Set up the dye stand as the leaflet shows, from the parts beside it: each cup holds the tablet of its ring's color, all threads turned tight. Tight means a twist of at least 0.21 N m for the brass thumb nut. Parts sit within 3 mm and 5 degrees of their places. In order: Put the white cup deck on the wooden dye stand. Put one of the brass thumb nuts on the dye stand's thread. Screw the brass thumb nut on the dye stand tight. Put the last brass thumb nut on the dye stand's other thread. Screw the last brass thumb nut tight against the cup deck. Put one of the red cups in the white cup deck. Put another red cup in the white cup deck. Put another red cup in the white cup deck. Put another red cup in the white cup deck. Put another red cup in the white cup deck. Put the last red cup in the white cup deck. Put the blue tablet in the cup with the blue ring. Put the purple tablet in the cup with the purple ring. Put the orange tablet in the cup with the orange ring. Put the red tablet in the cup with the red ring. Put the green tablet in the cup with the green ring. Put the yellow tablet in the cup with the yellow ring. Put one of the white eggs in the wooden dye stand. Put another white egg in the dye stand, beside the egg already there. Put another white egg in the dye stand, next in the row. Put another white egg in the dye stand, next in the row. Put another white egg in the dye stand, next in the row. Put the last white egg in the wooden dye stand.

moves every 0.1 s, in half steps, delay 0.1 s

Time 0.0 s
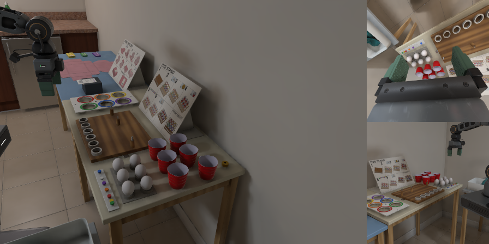C529 R392587459500600499479501598094e312523435

hold
R500494500
R500480500e500482500
R500464500e500464500
R500452500e500456500
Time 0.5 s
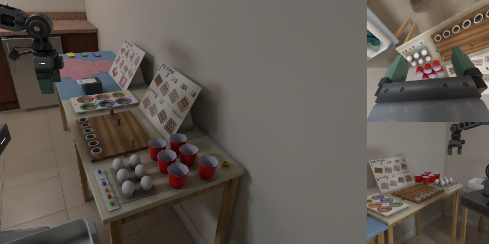C529 R392582459500600500479501598094e312519435

R500452500e500458500
R500456500e500460500
R500462500e500460500
R500474500e502460502
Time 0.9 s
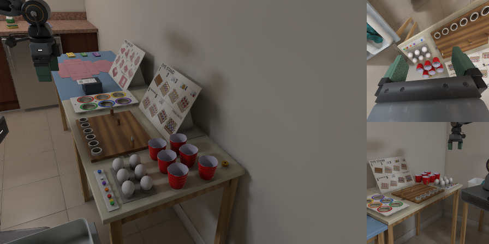C529 R392573459500600500479501598094e312510435

R500490500
hold
hold
hold
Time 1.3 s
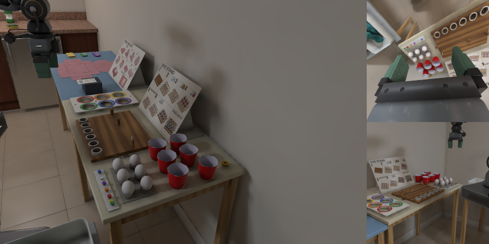C529 R392571459500600499479501598094e312507435

hold
B500500502
B500500512
B500500528
B500500545
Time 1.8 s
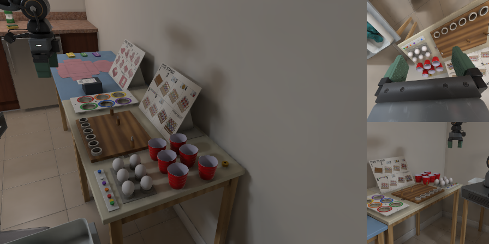C529 R392571461500600500477500597094e312507436

R498498502 B500500557
B500500565
B500500568
R500500500 B500500565
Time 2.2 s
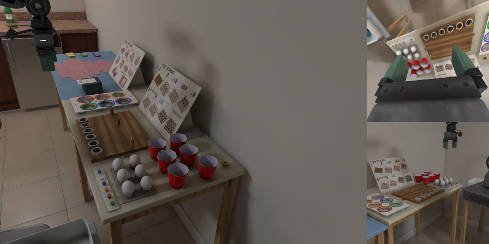C529 R384571479500600500461500592094e310507440

B500500557
B500500545
B500500530
B500500513
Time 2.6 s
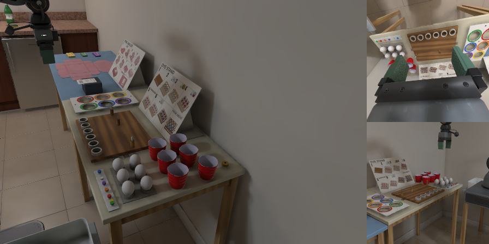C529 R375571494500600500446501584094e308507443

R502500498 B506500501
B517500496
B530500494
B541500493
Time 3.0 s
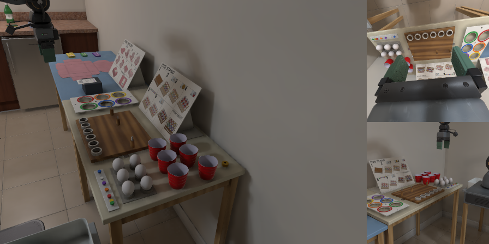C529 R378571496501600500446501584094e314507447

B550500492
B557499491
B561499490
B563499492
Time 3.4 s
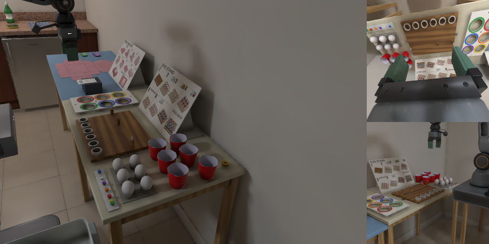C529 R400571506500600500448501585094e335507459

B561500493
B556500492
B549500492
B540500493
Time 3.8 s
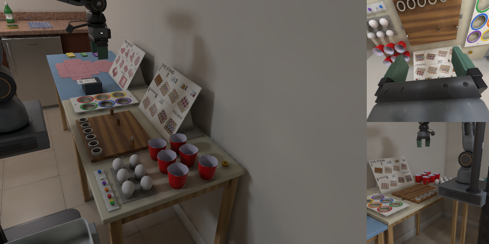C529 R426571519500600500450501587094e357507471

B528500496
B515500498
hold
hold
